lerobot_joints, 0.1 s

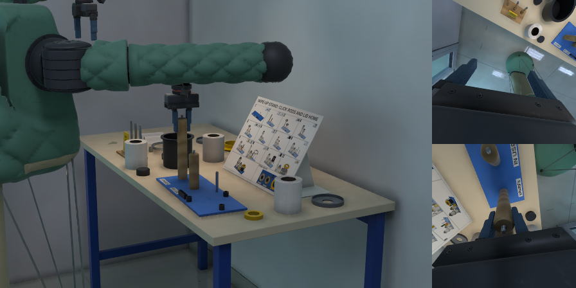R joints 91 34 -99 122 -94 82 -164, 603 -17 194, 0 0 -100, -95 30 0, 33. L joints 153 80 -126 132 114 -103 51, 485 421 485, 0 0 -100, 0 -100 0, 110. Torso joints 682. Base. Camera -720 -1828 697, 61 75 -24, 78 -63 0
{"right_j1.pos": 91.3, "right_j2.pos": 33.8, "right_j3.pos": -99.1, "right_j4.pos": 121.6, "right_j5.pos": -93.8, "right_j6.pos": 82.2, "right_j7.pos": -164.3, "right_grip.pos": 30, "left_j1.pos": 153.2, "left_j2.pos": 80.3, "left_j3.pos": -126.4, "left_j4.pos": 131.6, "left_j5.pos": 114.2, "left_j6.pos": -103.1, "left_j7.pos": 50.9, "left_grip.pos": 100, "t1.pos": 681.9, "forward.pos": 0.0, "left.pos": 0.0, "turn_left.pos": 0.0}

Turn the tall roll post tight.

{"right_j1.pos": 91.3, "right_j2.pos": 33.8, "right_j3.pos": -99.1, "right_j4.pos": 121.7, "right_j5.pos": -93.7, "right_j6.pos": 82.2, "right_j7.pos": -164.3, "right_grip.pos": 21, "left_j1.pos": 153.2, "left_j2.pos": 80.3, "left_j3.pos": -126.4, "left_j4.pos": 131.6, "left_j5.pos": 114.2, "left_j6.pos": -103.1, "left_j7.pos": 50.9, "left_grip.pos": 100, "t1.pos": 681.9, "forward.pos": 0.0, "left.pos": -0.2, "turn_left.pos": 0.0}
